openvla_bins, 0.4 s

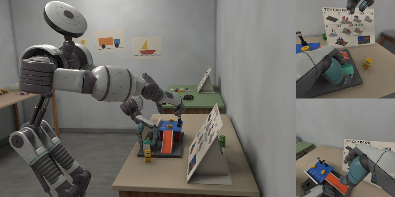R 103 61 1447, -3 60 80, 99 -6 9, 50, tips 21 23 153, 30 93 154, 6 93 154. L -3 245 1578, -3 94 -34, -99 1 13, 33, tips 22 -29 153, 30 -82 155, 6 -84 154. Base. Camera 601, -4 -98 -20

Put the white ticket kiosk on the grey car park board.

128 128 128 128 128 128 107 128 128 128 128 128 128 128 128 128 128 128 128 128 128 128 94 127 138 129 128 119 129 128 121 129 128 128 128
